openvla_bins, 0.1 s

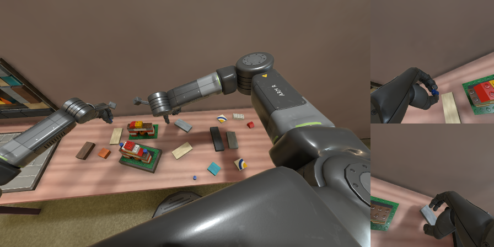R -77 -32 667, -1 60 80, 24 -78 58, 43, tips 15 18 124, 24 76 125, 6 75 125, -10 41 64, -21 39 60. L -388 -21 679, -1 56 83, 31 79 -53, 11, tips 16 -33 125, 23 -58 126, 6 -61 125, -10 -40 65, -21 -39 58. Base. Head -20 54. Camera 662, 0 -59 -81

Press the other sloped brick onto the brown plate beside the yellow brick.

148 128 131 128 133 135 113 128 128 128 128 128 128 128 128 128 128 128 128 128 128 128 142 127 124 128 129 130 24 128 128 128 128 128 128 128 128 128 128 128 128 128 128 128 128 128 128 128 128
